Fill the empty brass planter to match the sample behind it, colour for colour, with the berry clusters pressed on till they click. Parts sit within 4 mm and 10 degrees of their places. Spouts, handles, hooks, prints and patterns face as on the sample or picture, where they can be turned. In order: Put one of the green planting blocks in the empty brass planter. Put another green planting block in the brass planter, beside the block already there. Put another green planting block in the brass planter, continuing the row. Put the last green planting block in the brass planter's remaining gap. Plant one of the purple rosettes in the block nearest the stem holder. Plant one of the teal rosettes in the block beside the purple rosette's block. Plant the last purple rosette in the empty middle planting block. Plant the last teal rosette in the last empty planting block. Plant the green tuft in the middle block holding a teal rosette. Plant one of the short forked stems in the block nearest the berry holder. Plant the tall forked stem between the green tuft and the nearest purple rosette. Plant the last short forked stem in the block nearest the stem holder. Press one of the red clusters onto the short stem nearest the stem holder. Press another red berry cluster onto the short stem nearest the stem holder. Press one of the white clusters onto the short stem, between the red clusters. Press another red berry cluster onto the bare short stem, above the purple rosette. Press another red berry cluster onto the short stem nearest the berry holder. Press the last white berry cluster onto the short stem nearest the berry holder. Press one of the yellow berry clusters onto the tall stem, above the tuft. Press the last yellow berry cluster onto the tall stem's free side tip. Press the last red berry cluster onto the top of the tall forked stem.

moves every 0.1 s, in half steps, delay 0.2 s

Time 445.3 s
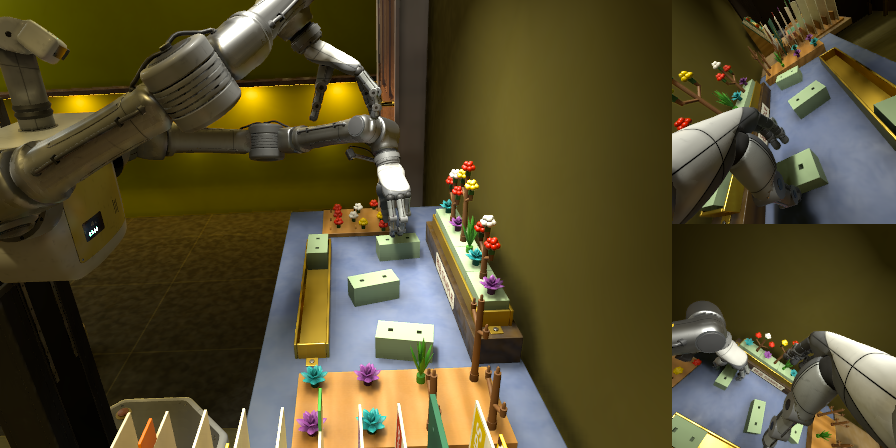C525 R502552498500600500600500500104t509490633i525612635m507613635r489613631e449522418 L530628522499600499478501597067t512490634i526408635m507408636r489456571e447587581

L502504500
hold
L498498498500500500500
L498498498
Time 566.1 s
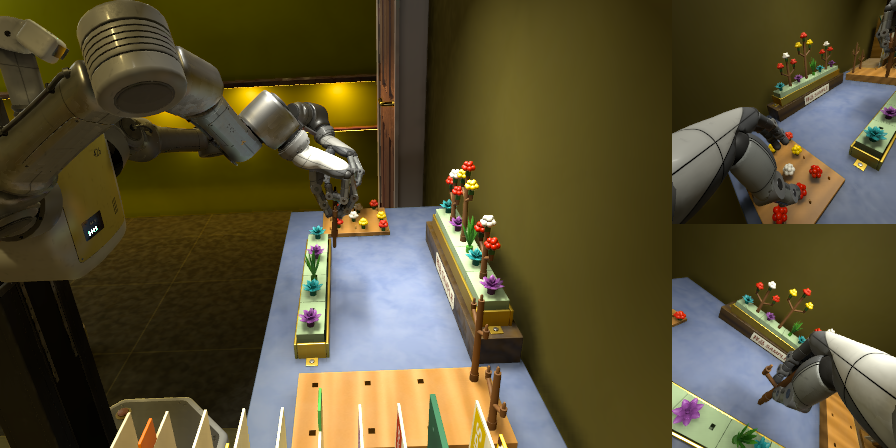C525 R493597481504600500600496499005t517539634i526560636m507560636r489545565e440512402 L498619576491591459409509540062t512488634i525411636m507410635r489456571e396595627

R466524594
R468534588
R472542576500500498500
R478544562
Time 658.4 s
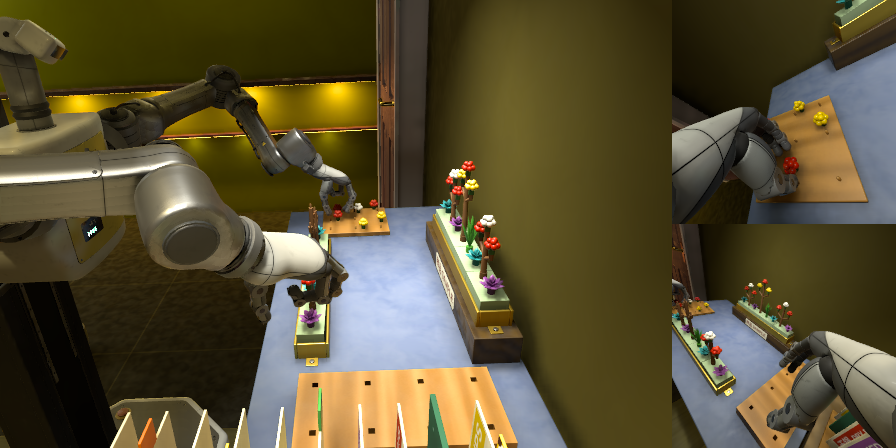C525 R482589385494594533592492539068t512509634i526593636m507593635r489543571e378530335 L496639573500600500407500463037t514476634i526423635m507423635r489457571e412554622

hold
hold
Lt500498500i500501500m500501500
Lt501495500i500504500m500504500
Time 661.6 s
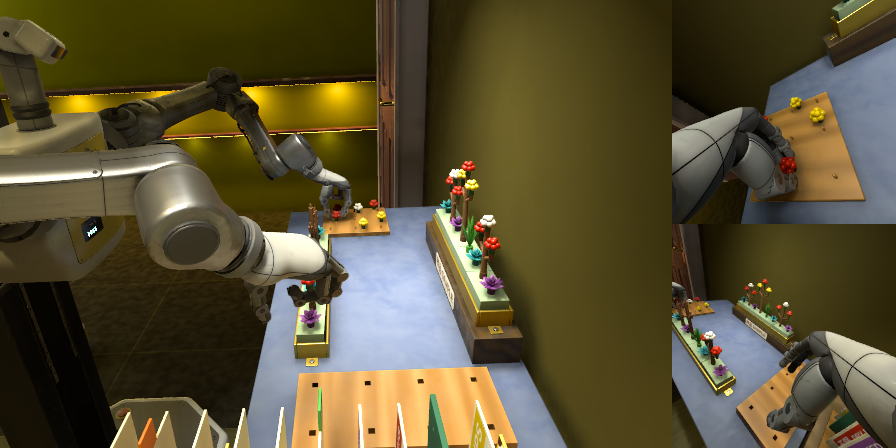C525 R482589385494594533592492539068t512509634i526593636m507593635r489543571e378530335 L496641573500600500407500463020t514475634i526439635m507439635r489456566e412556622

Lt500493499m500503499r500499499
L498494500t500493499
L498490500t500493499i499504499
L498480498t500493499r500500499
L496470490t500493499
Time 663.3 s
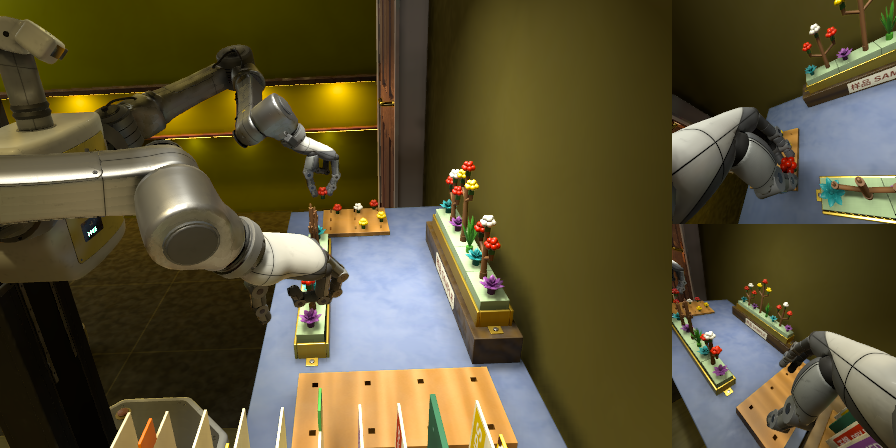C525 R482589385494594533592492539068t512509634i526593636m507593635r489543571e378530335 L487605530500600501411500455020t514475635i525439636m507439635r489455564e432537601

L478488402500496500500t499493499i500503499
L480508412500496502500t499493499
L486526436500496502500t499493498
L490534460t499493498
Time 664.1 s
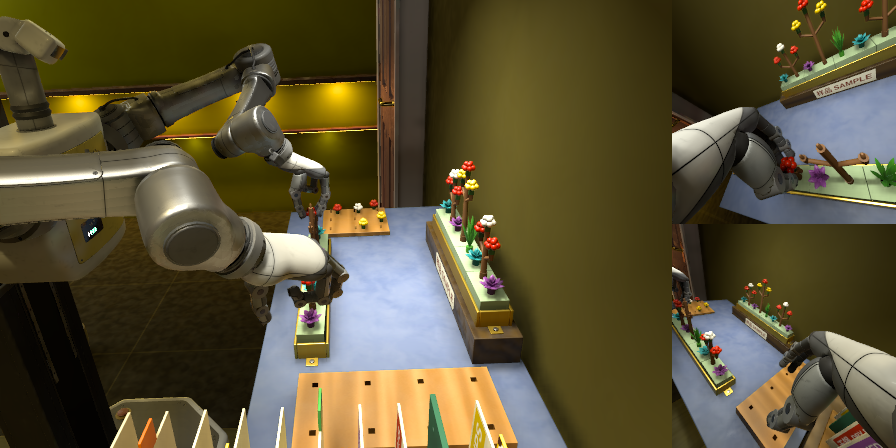C525 R482589385494594533592492539068t512509634i526593636m507593635r489543571e378530335 L482608504499600502413500451019t514474634i526439636m507439636r489455564e447536577

Lt499493499
Lt499493499
Lt499493499
Lt499493499
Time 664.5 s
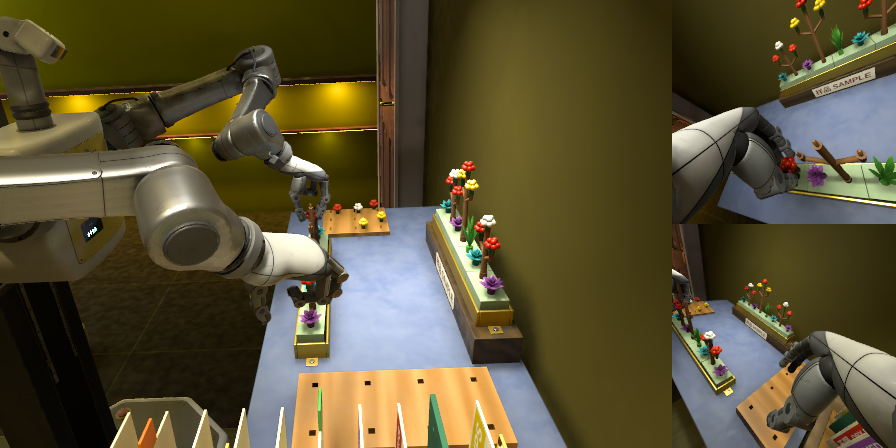C525 R482589384494594533592492539068t512509634i526593636m507593635r489543571e378530335 L482609503499600502413500451020t514475634i526439636m507439636r489455564e447538576

Lt499493499
Lt499493499
Lt499493498m500504498
L498498504t499493498
Lt499493499
Lt499493499
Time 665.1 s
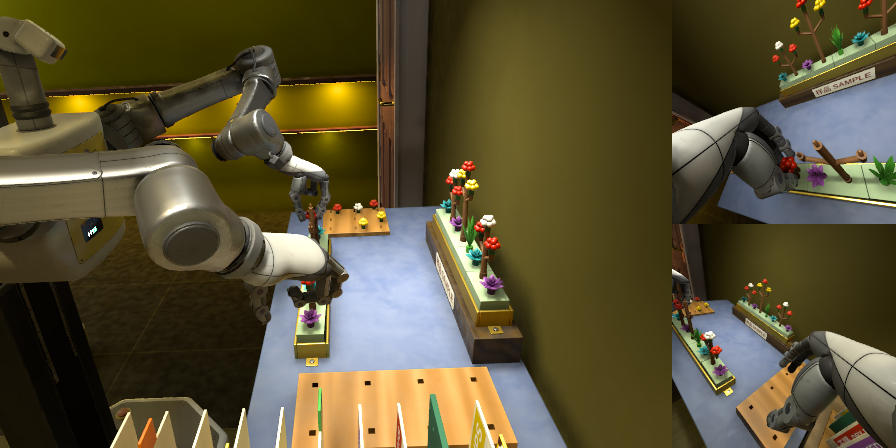C525 R482589384494594533592492539068t512509634i526593636m507593635r489543571e378530335 L482609503499600502413500451019t514475634i526439636m507439635r489455564e447538576

Lt499493499
Lt499493499
L498500502t499493499
L500500504t499493499
L502502506t499493499
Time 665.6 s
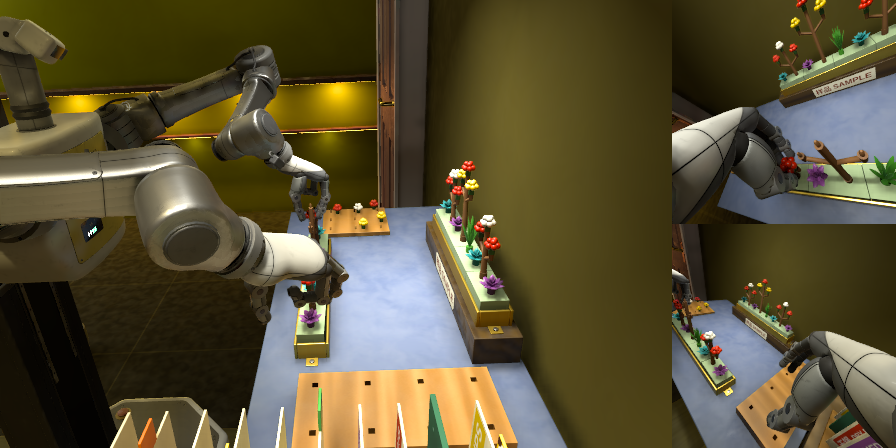C525 R482589385494594533592492539068t512509634i526593636m507593635r489543571e378530335 L482609504499600502413500451019t514475634i526439636m507440635r489455564e447538577

L502502508t499493499m499503499
L502504508t499493499
L502506506t499493499
L500508506t499493499
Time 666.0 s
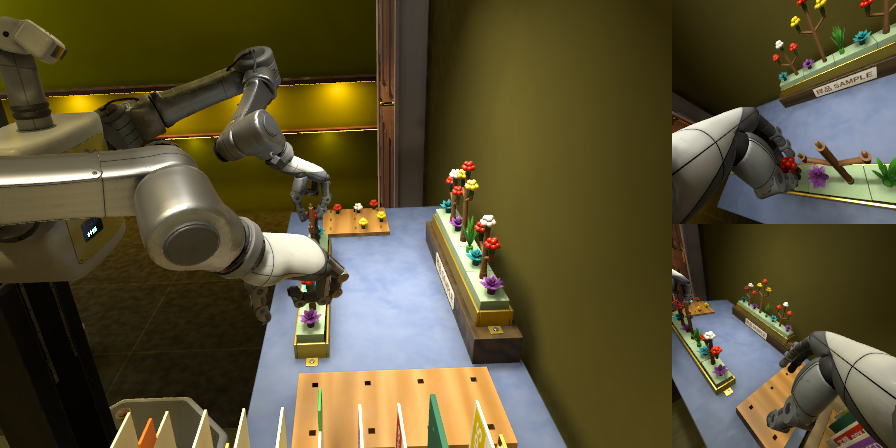C525 R482589385494594533592492539068t512509634i526593636m507593635r489543571e378530335 L483610504499600502413500451020t514475635i526439636m507439635r489455564e447538577

L498508504t499493499
L498506504t499493499
Lt499493498
Lt499493498
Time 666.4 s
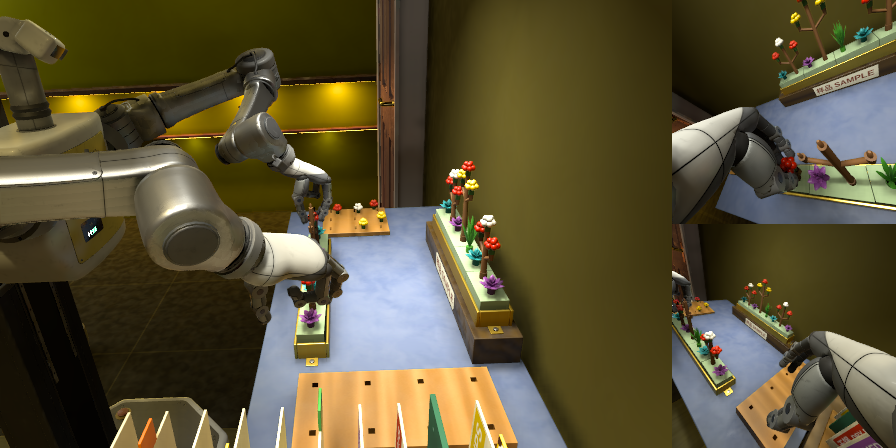C525 R482589385494594533592492539068t512509634i526593636m507593635r489543571e378530335 L483612505499600502413500451019t514475635i526439636m506439635r489455564e447540578

Lt499493498
Lt498493499
L500500500502502500500t499486497i498507497m500507497
L500504496504508500500t500476493i497512495m500511494
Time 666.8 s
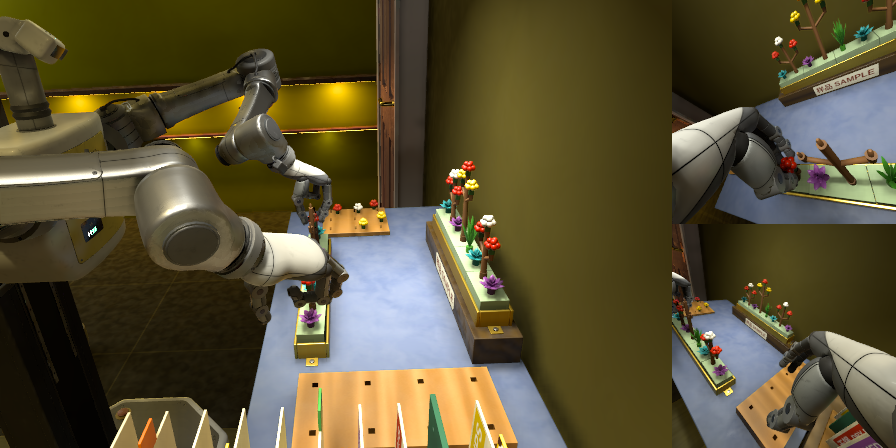C525 R482589385494594533592492539068t512509634i526593636m507593635r489543571e378530335 L483612505499600502413500451019t514474634i526439636m506439635r489455564e447540578

L500504496504508500500t500488497i499506498m500505497
L498502498t500501500i501499500m499499500
Lt500502500m499498501
Li500499500
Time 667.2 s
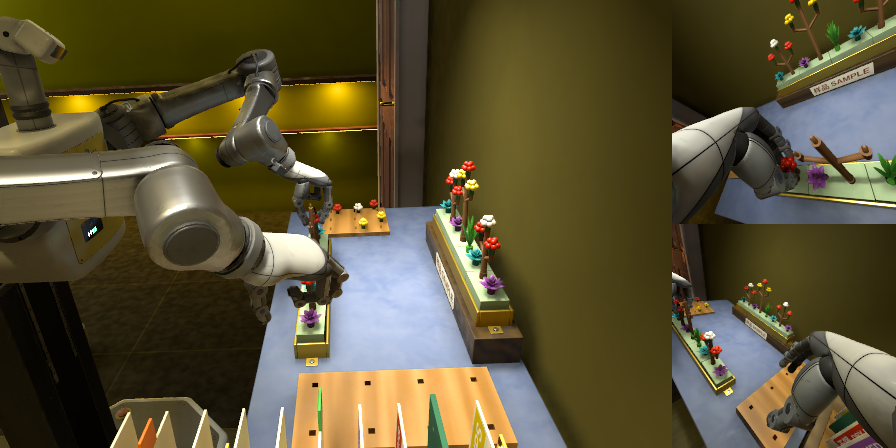C525 R482589384494594533592492539068t512509634i526593636m507593635r489543571e378530335 L484613505499600504411501454018t515474634i526439635m507440635r489455564e448540577

Lt500501500i500499500m500498500
Lt500501500i500498500m500498500
Lt499504500i500495500m500495500
Lt500503500i499495500m500495500r500501502
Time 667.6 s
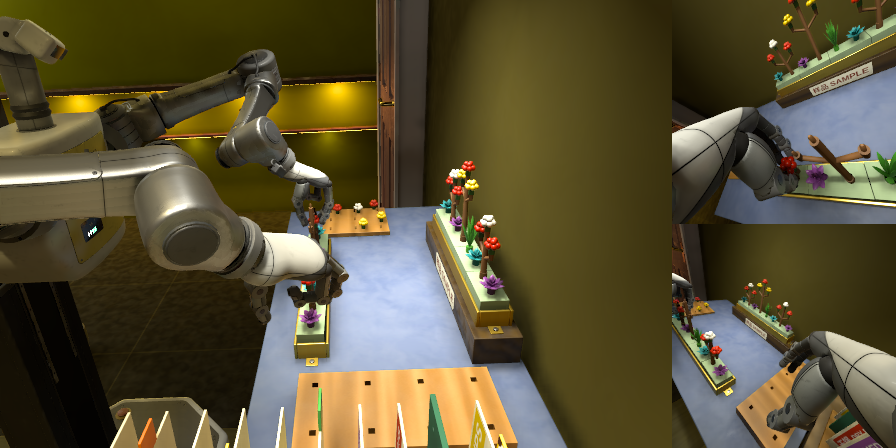C525 R482589385494594533592492539068t512509634i526593636m507593635r489543571e378530335 L483613504499600504411501454023t514476634i527437635m506438635r489455564e448540577

Lt500499500i499493500m500493500r500501504
Lt501497500i500494500m501494500r500501505
L496492500496498498500t501495500i500497500m501497500r500501505
L494480498492494498500t501496500
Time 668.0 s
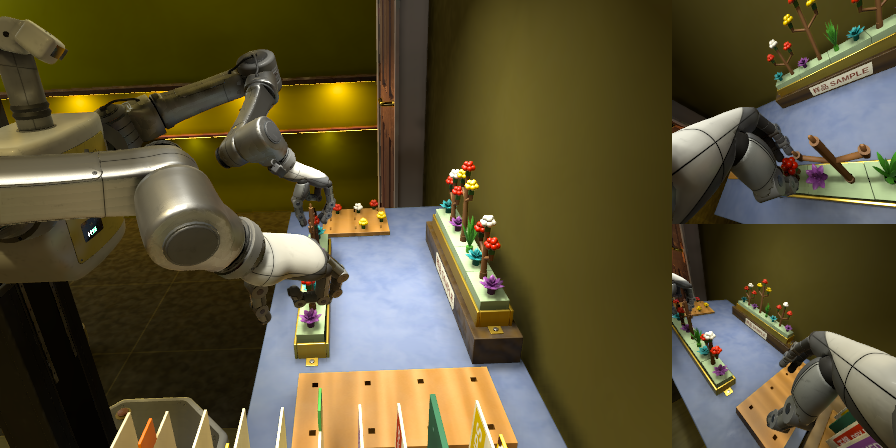C525 R482589384494594533592492539068t512509634i526593636m507593635r489543571e378530335 L483613504499600504411501454031t514478634i526432635m506432635r489456566e448540577

L492478496492492498500t501496500i500504500m500504500r500500502e496486500
Lt501495500i500505500m500505500
Lt501495500
Lt501496500m500501500
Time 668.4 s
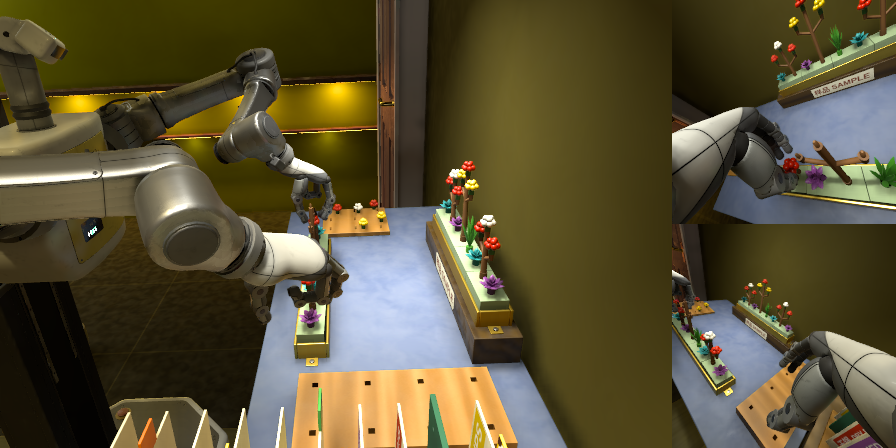C525 R482589385494594533592492539068t512509634i526593636m507593635r489543571e378530335 L483610503500600500413500451026t515472634i526431635m507431635r489457571e447538577

Lt501496500
Lt500498499i500502499m500502499
Lt500494498i499504499m500504498r500500498
Lt500499500i500499500m500499500r500500501
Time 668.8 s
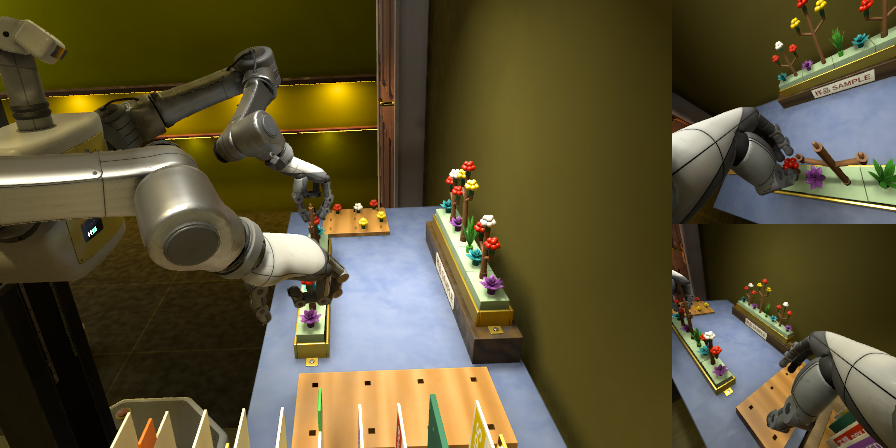C525 R482589384494594533592492539068t512509634i526593636m507593635r489543571e378530335 L483610503500600500413500451018t516467634i526433635m507433635r489456571e447538577

Lt500499500i500499500m499500500r500500501
Lt500495499i500501499m500502499r500500498
Lt500491498i499505499m500505499
L498498502500494500500t500495499i499503500m500503500r500500497
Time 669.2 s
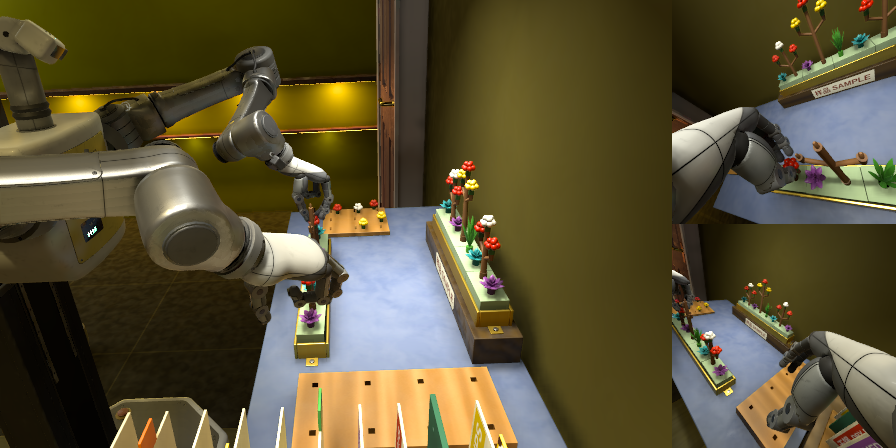C525 R482589384494594533592492539068t512509634i526593636m507593635r489543571e378530335 L483610503500600500413500451014t516464633i525434635m506435635r489456571e447538577

L498498502500486500500t499502501i500499501m500500501r500500497
L498498502500484500500t499502501i500499501m500501500r500500497
Lt499500500i501500500r500500497
L498500502500502500500i500502500r500499498
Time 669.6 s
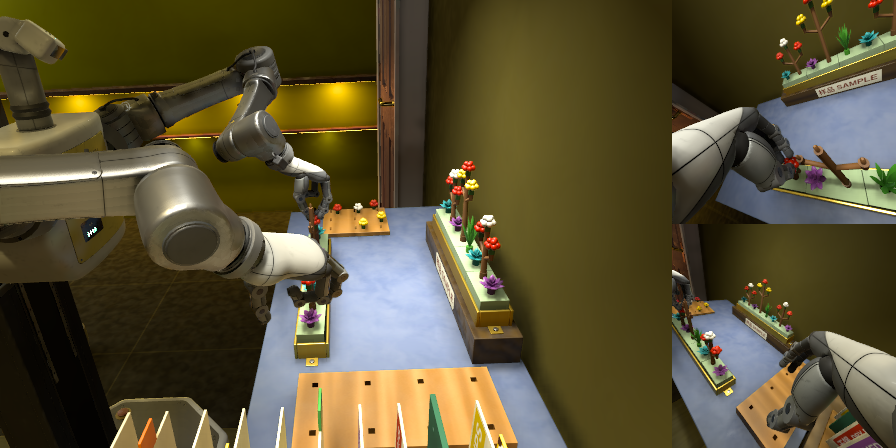C525 R482589384494594533592492539068t512509634i526593636m507593635r489543571e378530335 L483610503500600500417500444009t517461633i525436635m507437635r489456566e448538575

L498502502500512500500m500501500
L498506502500516500500
L498510500500514500500
L498514500500510500500
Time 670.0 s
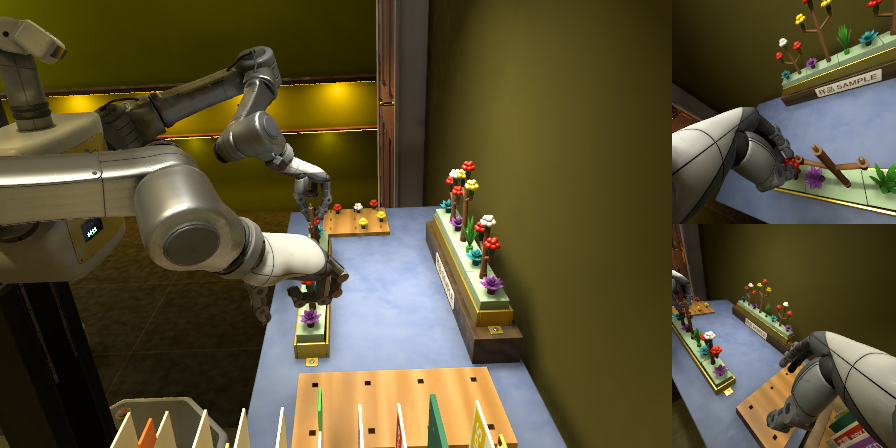C525 R482589385494594533592492539068t512509634i526593636m507593635r489543571e378530335 L483610503500600500414500449007t517461633i525438635m507438634r489455564e448538576

L498520502
L498524504
L498526504t500498500
L498528504
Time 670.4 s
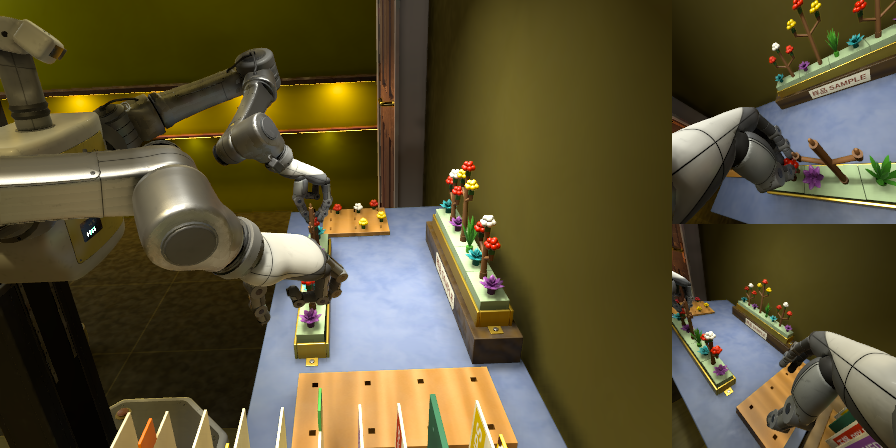C525 R481589384494594533592492539068t512509634i526593636m507593635r489543571e378530336 L483611503501600500412501453007t517462633i525438635m507439633r489455564e448540577

hold
hold
hold
hold
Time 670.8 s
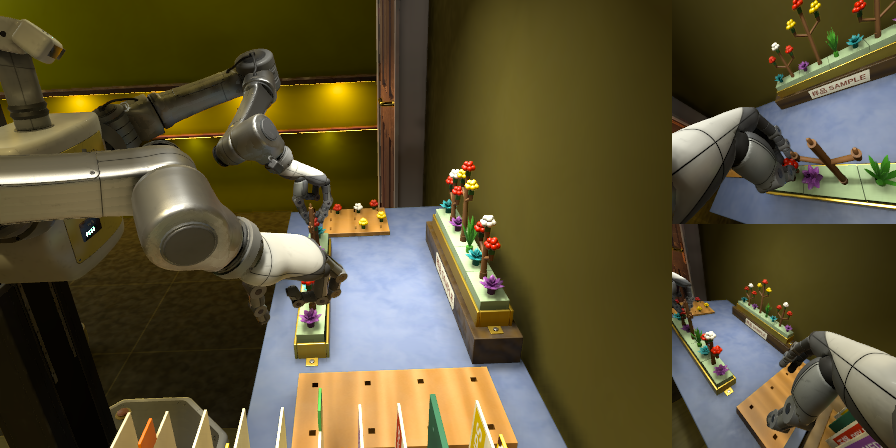C525 R481589384494594533592492539068t512509634i526593636m507593635r489543571e378530336 L483612502501600500412501453008t516463633i525439635m506439633r489455564e448540577

L496516506t500495499i500501499m500501501
L496506506t500495499r500500501
L498498508t500495499i500501500r500500502
L496490506t500496499
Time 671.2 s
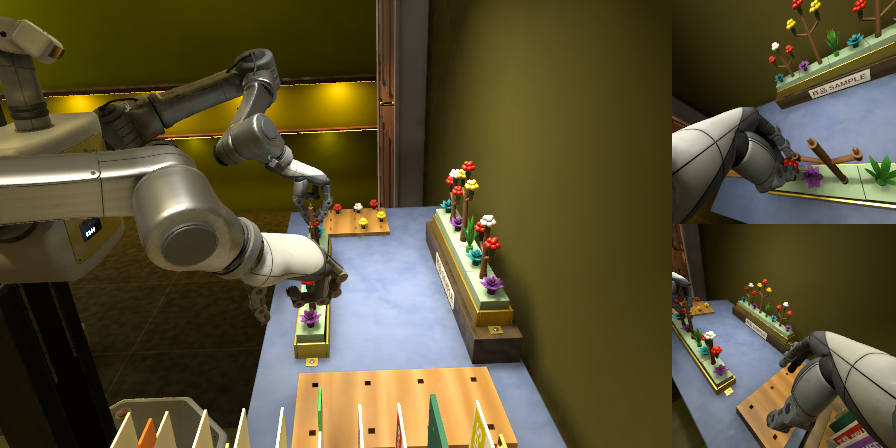C525 R482589385494594533592492539068t512509634i526593636m507593635r489543571e379530336 L483611503500600500412500453008t516462633i525438634m506439633r489455564e448540577

L496490504t500499500i500501500m500501500r500500499
Lt500501500i500500499m500500499
Lt500502500i500499500
Li500498500m500499499
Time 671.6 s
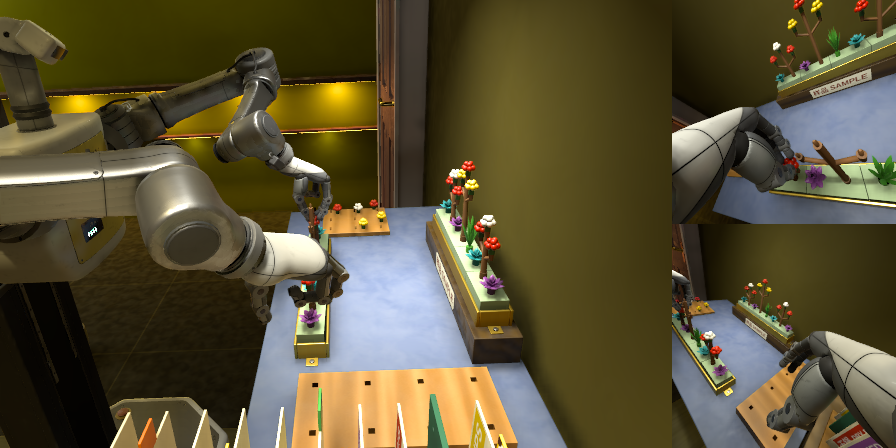C525 R482589385494594533592492539068t512509634i526593636m507593635r489543571e378530336 L483610503500600500412500453008t517462633i525439635m506438634r489455565e447539578

Lt500502500i500498500m500498500
Lt499503500i500495500m500495501r500501503
Lt499503501i500495501m500495502r500501505
Lt499503501i500496501m500495502r500501505
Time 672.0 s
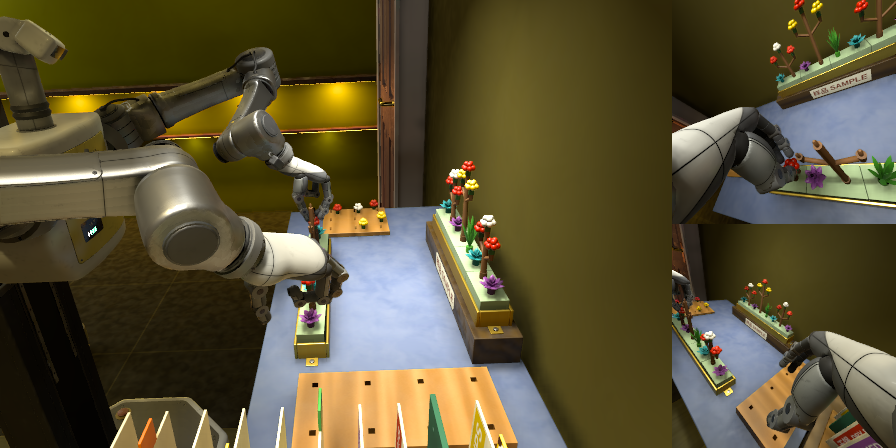C525 R482589385494594533592492539068t512509634i526593636m507593635r489543571e378530335 L483610503500600500412500453012t516464633i525436634m506437633r489456564e447539578

Li500498501m500497501r500500503
Lr500500502
Li500499500
hold
L498498502
L498494502
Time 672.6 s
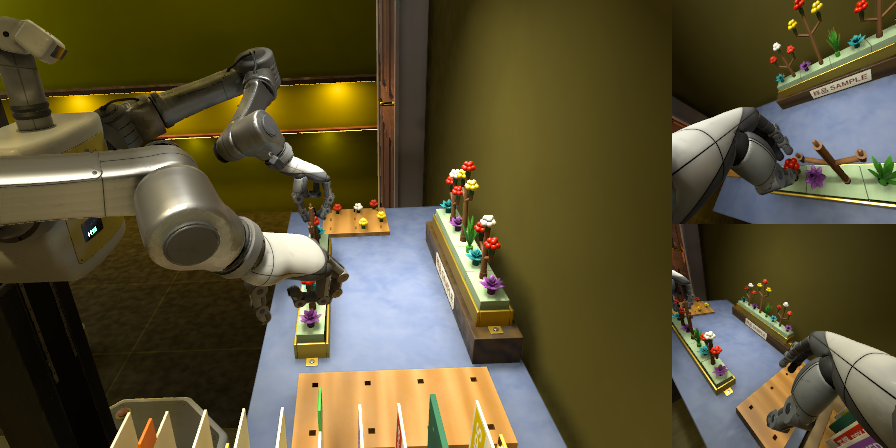C525 R482589385494594533592492539068t512509634i526593636m507593635r489543571e378530335 L483610503500600500412500453021t515468634i525431635m507431635r489457571e447539578

L498488504
L500478508
L504470516t500501500i500499500m500498500e488480512
L516470540498498500500t499505500i500495500m500495500e478482532
L528474566t499507500i500493500m500493500e468490554
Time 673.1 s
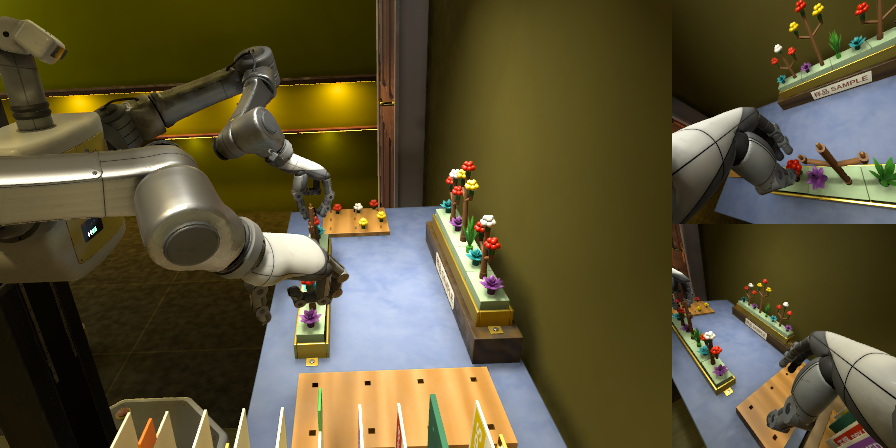C525 R482589384494594533592492539068t512509634i526593636m507593635r489543571e378530335 L483608504500600500412500453022t515468634i525431635m507431635r489457571e446538578

L538486588500496500500e464502564
L544498600500494500500e462510566
L546510602500494500500e464520562
L544520602500494498500e464522558
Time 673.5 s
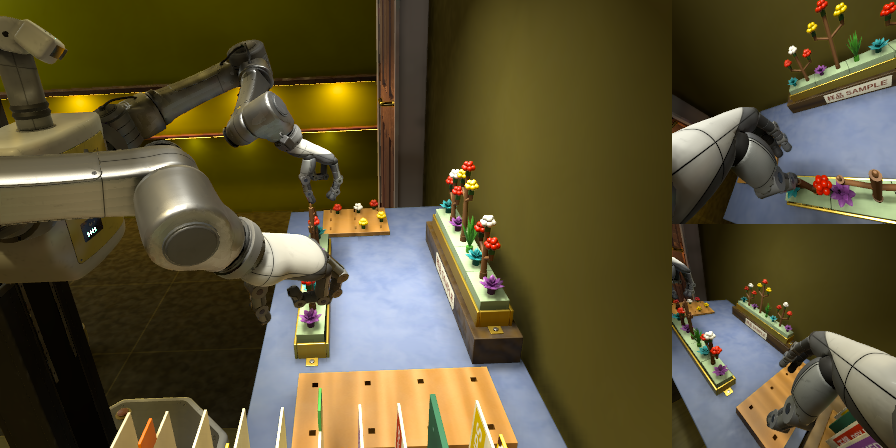C525 R482589385494594533592492539068t512509634i526593636m507593635r489543571e378530335 L489603516500600499413500452034t514474634i525424635m507424635r489457571e440535589

L544526600500496498500e466522550
L544528600500496498500
L542530600500494498500
L542534600500494498500
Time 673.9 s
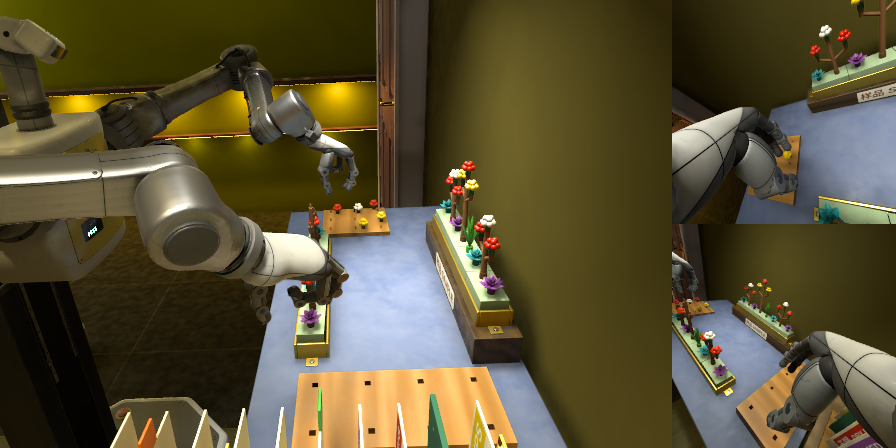C525 R482589385494594533592492539068t512509634i526593636m507593635r489543571e378530335 L499607537500600499414499448036t514475634i525424635m507423635r489457571e432539601

L544538596500494498500
L544540596500494500500e486522520
L542542594e488518516
L540544594500496498500
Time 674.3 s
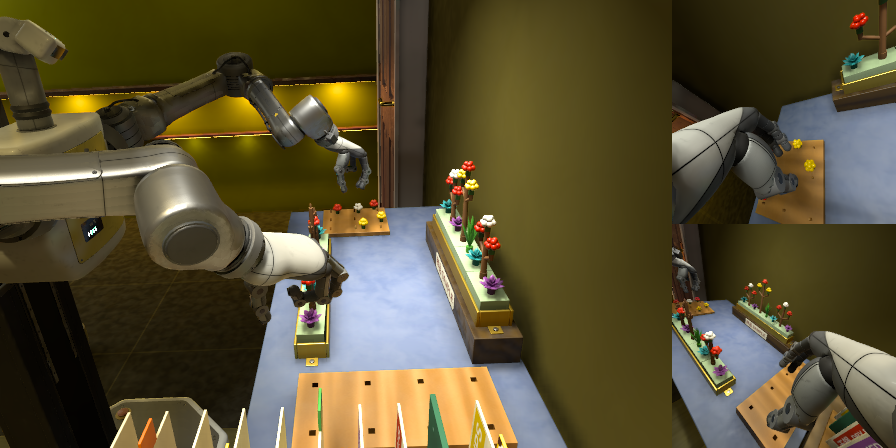C525 R482589385494594533592492539068t512509634i526593636m507593635r489543571e378530335 L508614558500600499417499445036t514475634i525424635m507423635r489457571e426544609

L540548590502494498500
L540548586502494498500
L534546572500496498500
L526540558500496498500
